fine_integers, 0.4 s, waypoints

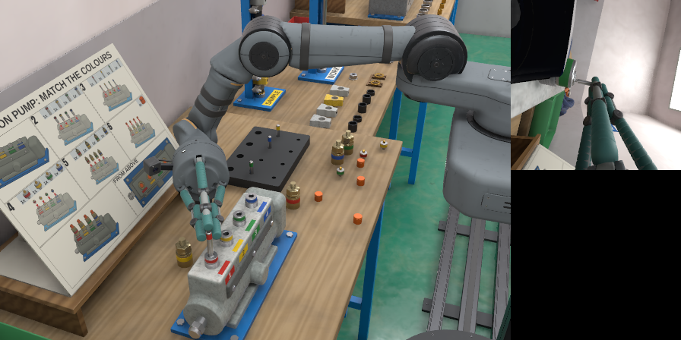R 493 351 954, -48 88 0, -76 -41 50, 11. Base. Camera 182 950 1512, 30 -78 -56, -94 -34 -3
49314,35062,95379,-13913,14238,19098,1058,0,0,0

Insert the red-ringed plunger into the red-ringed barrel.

49331,35066,93608,-13901,14244,19099,729,-5,-2,0
